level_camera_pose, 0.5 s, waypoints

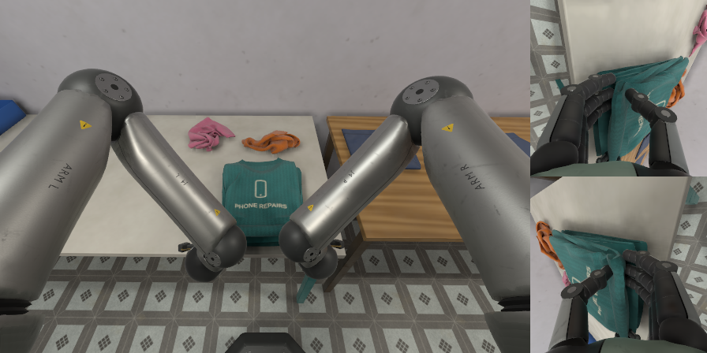R 99 603 313, -1 77 64, 1 64 -77, 13, tips 0 -16 145, 23 15 147, 0 14 146, -23 14 146. L -120 602 308, -2 77 64, -2 -64 77, 14, tips 0 19 146, 23 -13 147, 0 -13 146, -23 -15 147. Base. Head 0 48. Camera 665, 0 74 67, 100 0 0
R525651328499577564501564423013t500500500i500500500m500500500r500500500 L470650327498577564498436577014t500500500i500500500m500500500r500500500 B500500500 E500500

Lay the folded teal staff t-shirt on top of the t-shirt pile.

R525651328499578563501563422022t500496501i500505500m500505500r500506500 L470650327498578563499437578022t500502499i500494500m500493500r500496500
